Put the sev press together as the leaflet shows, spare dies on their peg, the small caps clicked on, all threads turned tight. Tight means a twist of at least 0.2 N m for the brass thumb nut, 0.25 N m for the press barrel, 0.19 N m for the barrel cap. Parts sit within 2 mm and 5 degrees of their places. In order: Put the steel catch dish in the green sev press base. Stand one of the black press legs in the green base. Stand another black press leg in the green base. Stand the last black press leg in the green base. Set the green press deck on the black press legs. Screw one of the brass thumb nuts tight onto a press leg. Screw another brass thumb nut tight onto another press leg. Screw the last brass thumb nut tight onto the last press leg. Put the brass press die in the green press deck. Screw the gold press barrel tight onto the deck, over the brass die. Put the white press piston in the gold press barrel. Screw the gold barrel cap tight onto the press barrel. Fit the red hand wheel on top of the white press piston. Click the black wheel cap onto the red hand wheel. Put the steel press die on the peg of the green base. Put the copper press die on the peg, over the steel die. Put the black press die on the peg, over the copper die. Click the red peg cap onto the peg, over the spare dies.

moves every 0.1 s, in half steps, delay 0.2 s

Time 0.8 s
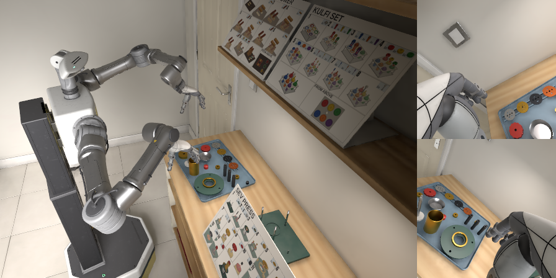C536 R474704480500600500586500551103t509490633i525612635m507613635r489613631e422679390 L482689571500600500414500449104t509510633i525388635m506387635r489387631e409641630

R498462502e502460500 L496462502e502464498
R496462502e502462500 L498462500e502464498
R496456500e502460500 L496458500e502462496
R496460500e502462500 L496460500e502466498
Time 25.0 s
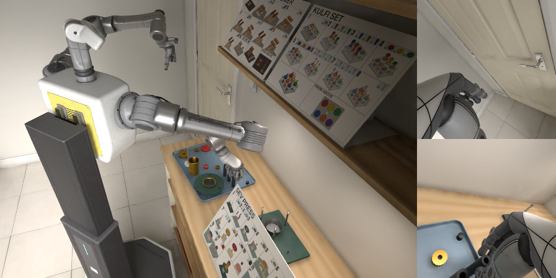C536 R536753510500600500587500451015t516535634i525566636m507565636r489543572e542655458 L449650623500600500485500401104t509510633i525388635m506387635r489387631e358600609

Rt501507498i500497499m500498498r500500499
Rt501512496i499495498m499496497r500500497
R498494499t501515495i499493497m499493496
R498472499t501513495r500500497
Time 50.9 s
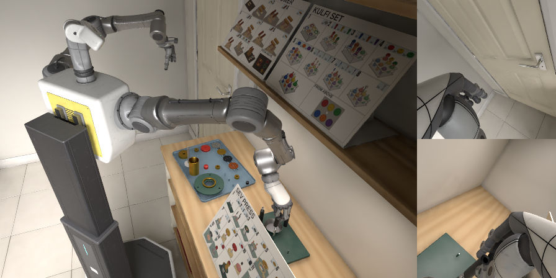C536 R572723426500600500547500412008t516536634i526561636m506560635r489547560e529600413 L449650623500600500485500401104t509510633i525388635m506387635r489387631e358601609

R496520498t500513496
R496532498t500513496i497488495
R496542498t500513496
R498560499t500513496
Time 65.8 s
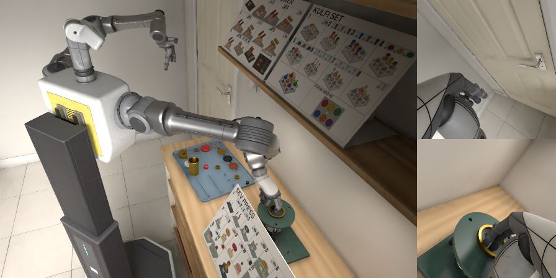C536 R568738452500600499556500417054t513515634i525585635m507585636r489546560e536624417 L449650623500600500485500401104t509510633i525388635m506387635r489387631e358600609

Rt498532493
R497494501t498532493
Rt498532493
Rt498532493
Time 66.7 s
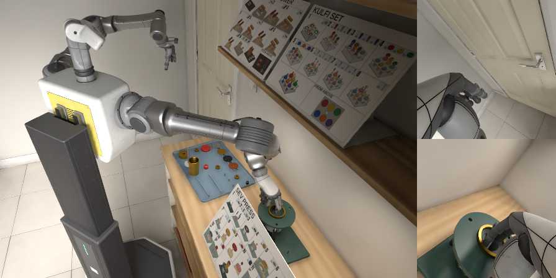C536 R569738452500600499556499417054t513515634i525585635m508585636r489546560e536625418 L449650623500600500485500401104t509510633i525388635m506387635r489387631e358600609

R496510498t498532493i500485498
R496506498t498532493
Rt498532493
Rt498532493
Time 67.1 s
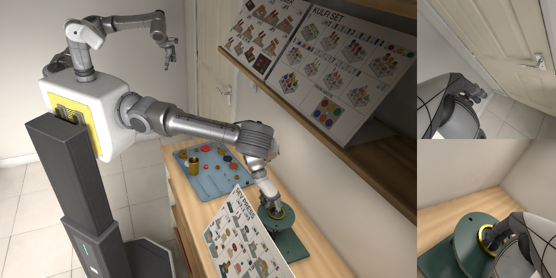C536 R569741452501600498556498417054t513515634i525585635m508585636r489546560e537629418 L449650623500600500485500401104t509510633i525388635m506387635r489387631e358600609

Rt498532493
Rt498532493
R496500500t498532493
R496508500t498532493
R497510501t498532493
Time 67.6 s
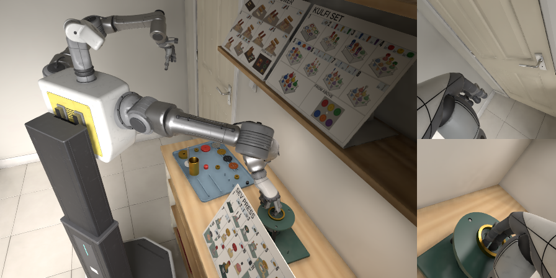C536 R569742452501600498556498417054t513515634i526586636m508585636r489546560e537629418 L449650623500600500485500401104t509510633i525388635m506387635r489387631e358600609

R496506503t498532493
R495500502t498532493
R495498497t497532493i500484497
R496498495t497532493
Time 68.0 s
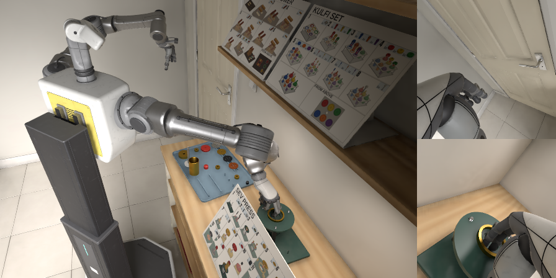C536 R569744452501600498556498417054t513515634i526586636m508585636r489546560e537631419 L449650623500600500485500401104t509510633i525388635m506387635r489387631e358600609

R498498495t498532493
R503496499t498532493
R504494502t498533493
R500494504t498533493
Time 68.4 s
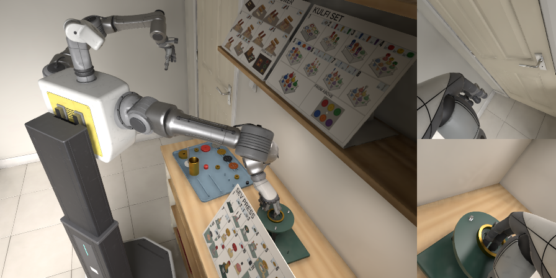C536 R568745452501600498556498417054t513515634i526585635m508585636r489546560e537632418 L449650623500600500485500401104t509510633i525388635m506387635r489387631e358600609

R495494504t498533493
R494496503t498533493
R496500500t498532493
R498502499t498532493
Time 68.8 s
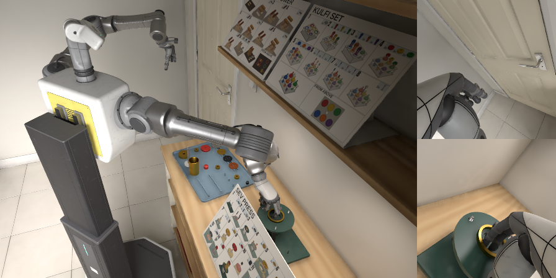C536 R569745452501600498555498417054t513515634i526585635m508585636r489546560e537632419 L449650623500600500485500401104t509510633i525388635m506387635r489387631e358600609

R498502499t498532493
R497500501t498533493
Rt498533493
Rt498532493
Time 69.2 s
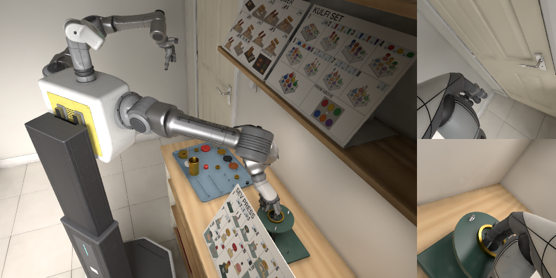C536 R569746452501600498556498417054t513515634i526585635m508585636r489546560e537633419 L449650623500600500485500401104t509510633i525388635m506387635r489387631e358600609

R498496499t498532493
Rt498533493
R498498499t498518497i500492499m499491497
Rt500502500i500499500m500499500
Rt500499500i500501500m500501500
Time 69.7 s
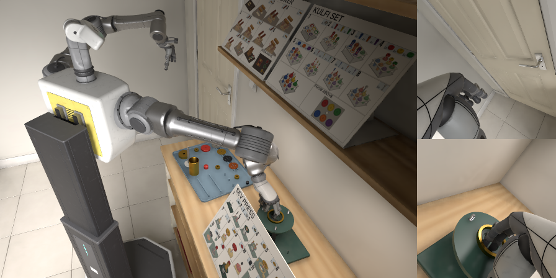C536 R569747452501600498556498417054t513515634i526586635m508585635r489546560e537633419 L449650623500600500485500401104t509510633i525388635m506387635r489387631e358600609

hold
Rt500500499i500501500m500501500
Rt500499500m500501500
Rt499496500i501505500m500504500
Rt499493500i501509500m499507500r500498505
Ri500511500m499507500r500497507
Rt500498500i499505500r500498508
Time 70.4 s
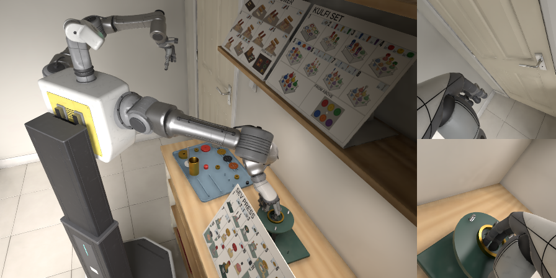C536 R569747452501600497556497417063t512510634i526590635m508589636r489546560e537634419 L449650623500600500485500401104t509510633i525388635m506387635r489387631e358600609

Ri499499500r500499506
hold
R496496500r500500502
R496492500
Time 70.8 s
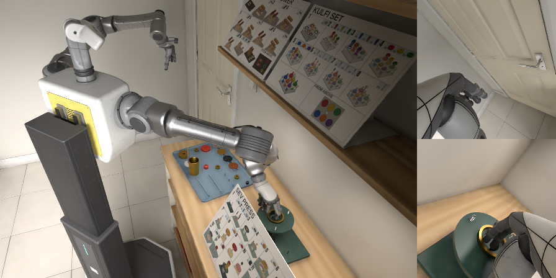C536 R569747452501600497556497417072t511507634i525596635m507595636r489543570e537634419 L449650623500600500485500401104t509510633i525388635m506387635r489387631e358600609

R498486499
R498478499
R496480498
R496486498
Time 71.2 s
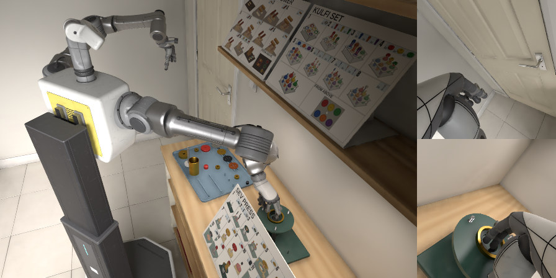C536 R569745452501600497556497417072t511507634i525595635m507595636r489543571e537633419 L449650623500600500485500401104t509510633i525388635m506387635r489387631e358600609

hold
hold
hold
R497474501t501504500i500497500m500497500
R494454506t501507500i500494500m500493500
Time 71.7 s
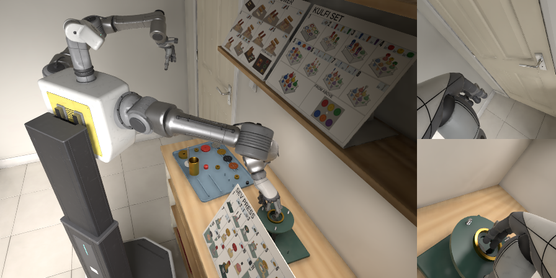C536 R569743452501600497556497417072t511507634i525595635m507595636r489543571e537630418 L449650623500600500485500401104t509510633i525388635m506387635r489387631e358600609

R484456534500498500500t502510500i500491500m500490499
R471478566502496501500t502511501i500489500m500489500
R464502588502496501500t502511501i500489500m500489500
R463522594500496500500t501508500i500495500m500495500
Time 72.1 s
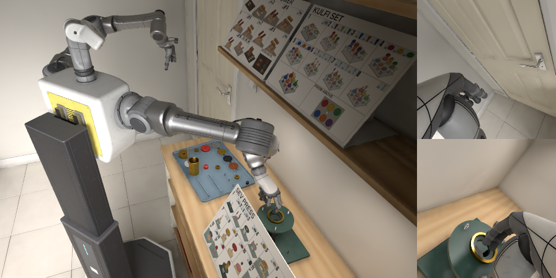C536 R568737454501600497556497417059t512513634i525589635m507588636r489543571e537626418 L449650623500600500485500401104t509510633i525388635m506387635r489387631e358600609

R462532597500494500500t500502500i500495500m500495500
R462534597502494501500i500499500m500499500
R461534595502494501500t500507499i500495500m500495499r500500499
R461532595502494501500t500501500i500498500m500499500r500500501
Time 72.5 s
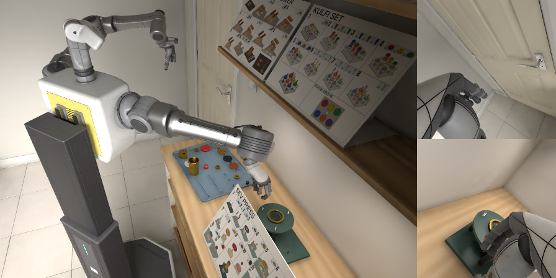C536 R561740473501600498559498419039t514524634i525580636m507579635r489543571e540639426 L449650623500600500485500401104t509510633i525388635m506387635r489387631e358600609

R461532595501494498500t500506499i500497499m500497499r500501500
R462532596501496498500t500498500i500501500m500501500r500500501
R460534596503496499500
R462532596502494501500e484566580
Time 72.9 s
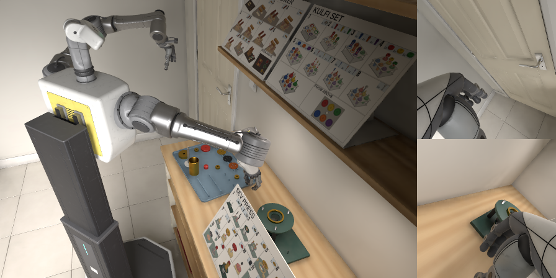C536 R553747493500600499563499422033t515526634i525576635m507576635r489544571e540655440 L449650623500600500485500401104t509510633i525388635m506387635r489387631e358600609

R462532593502494501500
R462530588503494499500e483544586
R469524574e489520580
R478516554501496498500
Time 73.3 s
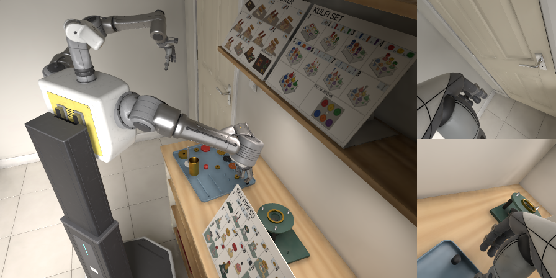C536 R546754513499600499565500424035t514525634i525577635m507576635r489543572e538668456 L449650623500600500485500401104t509510633i525388635m506387635r489387631e358600609

R487506529
hold
hold
R497498496502500501500
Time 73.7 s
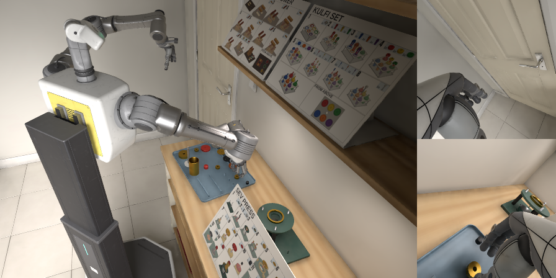C536 R542759525500600499567499426035t514525634i525577635m507576635r489543572e536671468 L449650623500600500485500401104t509510633i525388635m506387635r489387631e358600609

hold
hold
R498516499
R498534499
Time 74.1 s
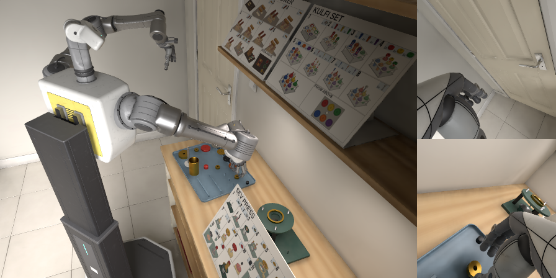C536 R541759525500600500567500426035t514525634i525577635m507576635r489543572e536671468 L449650623500600500485500401104t509510633i525388635m506387635r489387631e358600609

R496540498
R496530498
R496516498
R496504498
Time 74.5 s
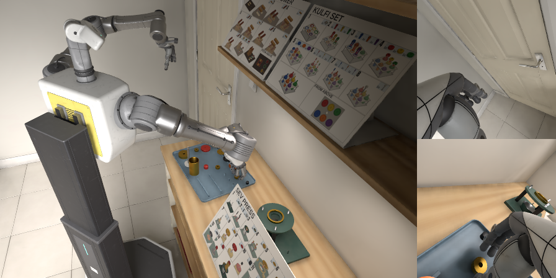C536 R541765525500600500567500426035t514525634i525577635m507576635r489543572e534674469 L449650623500600500485500401104t509510633i525388635m506387635r489387631e358600609

hold
hold
hold
Rt500501500i500498500m500499500
Rt501504500i500495500m500496500
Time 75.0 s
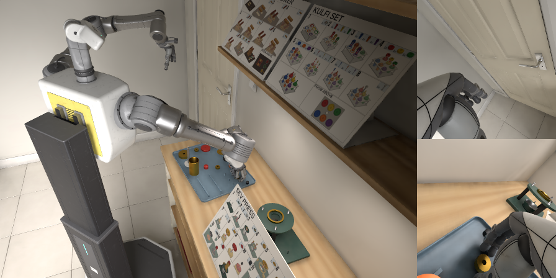C536 R541767525500600500567500426035t514525634i525577635m507576635r489543572e533675470 L449650623500600500485500401104t509510633i525388635m506387635r489387631e358600609

Ri500495500
Rt501504500i500495500m500496500
Rt501503500i500495500m500496500
Rt500503500i500495500m500496500
Rt501503500i500495500m500496500
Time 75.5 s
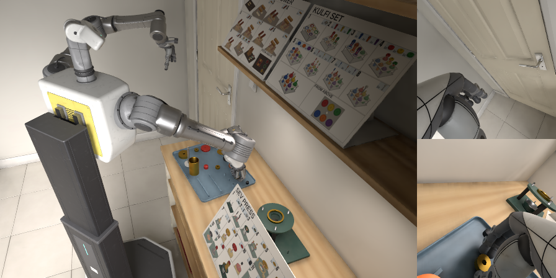C536 R541767525500600500567500426026t515529634i525572636m507572635r489543572e534675470 L449650623500600500485500401104t509510633i525388635m506387635r489387631e358600609

Rt500499500i500499499m500496500
Ri500500499m500496500
Rm500496500
Rt500504500i500499500m499500500
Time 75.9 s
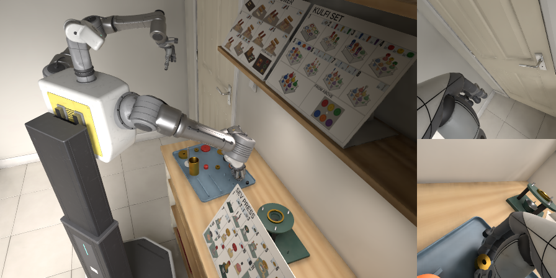C536 R541767525500600500567500426021t515530634i526568636m507567635r489543572e534675470 L449650623500600500485500401104t509510633i525388635m506387635r489387631e358600609

Rt501509499i500496500m500499499r500500498
R498494499r500500497
R500474496t500507498m500497499r500500497
R504450488t500507498i499495498m500496498r500500497
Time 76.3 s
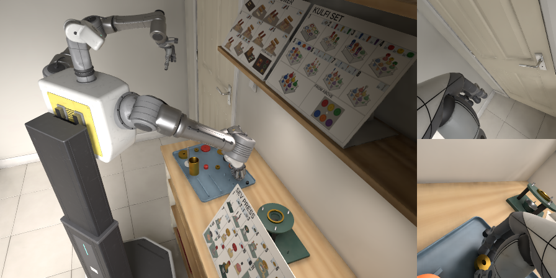C536 R541767525500600500567500426020t515531634i526568635m506566635r489543571e534675470 L449650623500600500485500401104t509510633i525388635m506387635r489387631e358600609

R519436465500502500500t500508498r500500497
R534434441t500509497i499494498m500496498r500500497
R547442421500502500500t501511497r500500497
R552454412500502500500t501513496i498494498m500495498r500501497
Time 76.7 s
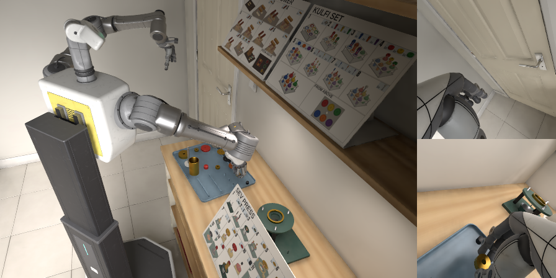C536 R543759522500600500567500426019t515531634i526567635m507566635r489543567e537670465 L449650623500600500485500401104t509510633i525388635m506387635r489387631e358600609

R556464408t501513497i498493498r500501497
R555468409497502501500t501513497i498492498m499494498r500501497
R555468409497504501500t501513497r500501498
R554468408500504500500t501513496
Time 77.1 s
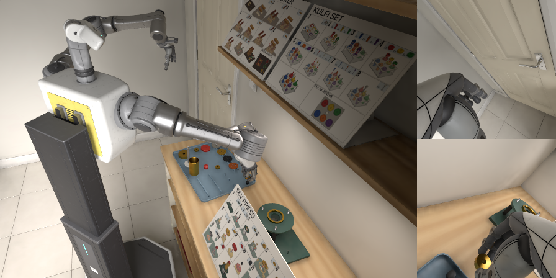C536 R554749505500600501566500425018t516532634i525567635m507566635r489544563e541657449 L449650623500600500485500401104t509510633i525388635m506387635r489387631e358600609

R555468405t501513496m500495498r500502499
R554466407500502500500t501513496
R554466407t500513496
R554468407500504500500t500513496
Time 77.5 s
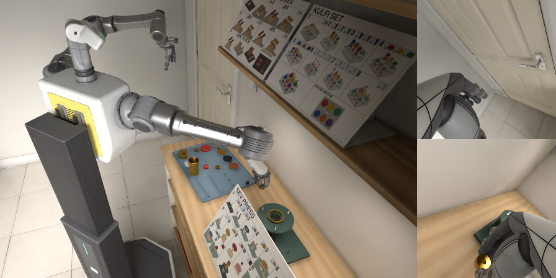C536 R566744486500600500565500424018t516532634i525567636m506565635r489546561e542644435 L449650623500600500485500401104t509510633i525388635m506387635r489387631e358600609

R554468407t500513496
R554468407t500513496
R554470408498502499500t500513497
R551478414t500513497
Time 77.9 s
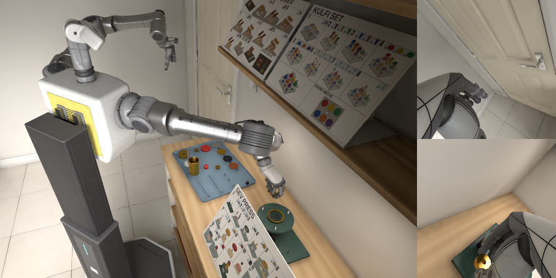C536 R578738467499600500563501422018t516532634i525567636m506565635r489547560e539631425 L449650623500600500485500401104t509510633i525388635m506387635r489387631e358600609

R540496430t500513497
R525512452501502498500t500513496
R511512476t500513496
R502504492t500513496
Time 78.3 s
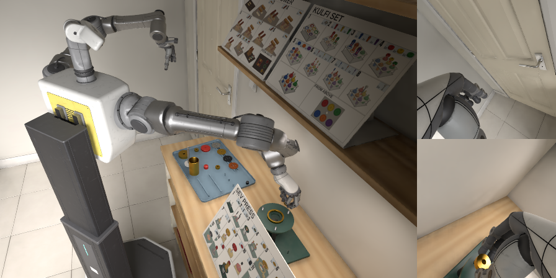C536 R588734450499600500562500422018t515532634i525567635m506565635r489547560e537623419 L449650623500600500485500401104t509510633i525388635m506387635r489387631e358601609

Rt499513496
Rt499513496
Rt499513496
Rt499513496
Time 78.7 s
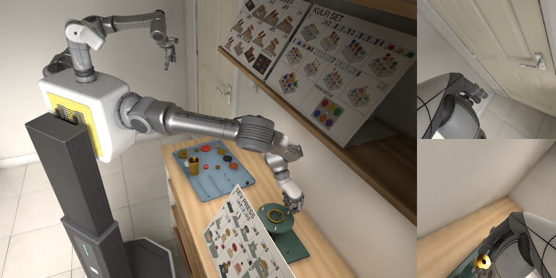C536 R590736447500600500562500421018t516532634i525567636m506565635r489547560e537624419 L449650623500600500485500401104t509510633i525388635m506387635r489387631e358601609

Rt499513496e498512495
Rt499513497e497520489
Rt499513497e492528480
Rt499513497e492530480
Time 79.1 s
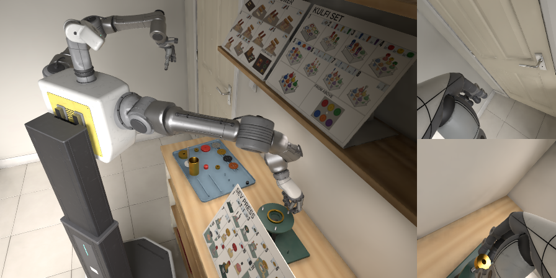C536 R590736447500600500562500421018t516532634i525567636m506565635r489547560e537624418 L449650623500600500485500401104t509510633i525388635m506387635r489387631e358600609

Rt499513496e492532480
R497498501t499513496e490538476
Rt499513496e488540476
Rt498513496e487546477
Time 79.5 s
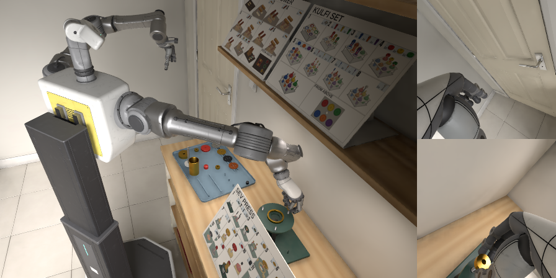C536 R590736447500600500561500421018t515532634i525567635m506565635r489547560e535629414 L449650623500600500485500401104t509510633i525388635m506387635r489387631e358600609

Rt498513497m500496499e483550473
Rt498513497i499491497e482552474
Rt498513496
R496498498t498513496m500495498
